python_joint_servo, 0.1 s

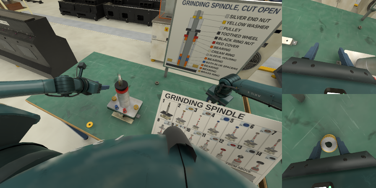R joints 77 36 -104 66 -104 62 76, 580 -297 25, 16 -13 -98, -63 -77 0, 48. L joints 62 86 -91 124 -155 33 63, 457 340 137, 73 -13 -67, -18 -98 0, 65. Torso joints 493. Base. Head 15 50. Camera 104 20 566, 62 17 -77, 26 -97 0
right.servo_j([1.340, 0.629, -1.821, 1.153, -1.812, 1.085, 1.334])
right.gripper.move(0.048)
left.servo_j([1.086, 1.496, -1.595, 2.159, -2.706, 0.570, 1.108])
left.gripper.move(0.065)
torso.move(0.493)
base.move(0.000, 0.000, 0.000)
head.move(0.263, 0.873)

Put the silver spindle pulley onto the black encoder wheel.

right.servo_j([1.357, 0.641, -1.818, 1.176, -1.809, 1.103, 1.338])
right.gripper.move(0.042)
left.servo_j([1.085, 1.496, -1.595, 2.159, -2.708, 0.569, 1.109])
